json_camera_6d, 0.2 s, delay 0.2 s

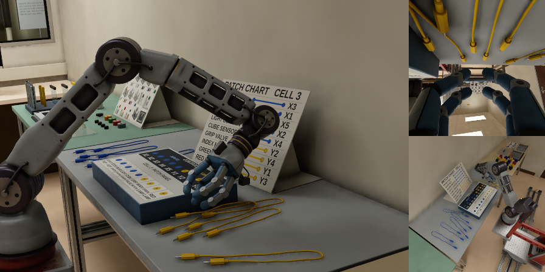R -17 141 1253, -63 69 -36, 60 14 -79, 17, tips 18 -17 146, 18 17 146, -18 17 146, -18 -17 146. Base. Camera 510, -6 -97 -23
{"arm": {"position": [-0.017, 0.141, 1.253], "rotation": [0.492, 0.711, 0.502, 0.603, 0.138, -0.786], "gripper": 0.017, "thumb": [0.018, -0.017, 0.146], "index": [0.018, 0.017, 0.146], "middle": [-0.018, 0.017, 0.146], "ring": [-0.018, -0.017, 0.146]}, "base": [0.000, 0.000, 0.000]}

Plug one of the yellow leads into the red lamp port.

{"arm": {"position": [-0.020, 0.151, 1.255], "rotation": [0.493, 0.708, 0.506, 0.603, 0.141, -0.785], "gripper": 0.017, "thumb": [0.018, -0.017, 0.146], "index": [0.018, 0.017, 0.147], "middle": [-0.018, 0.017, 0.147], "ring": [-0.018, -0.017, 0.146]}, "base": [0.000, 0.000, 0.000]}
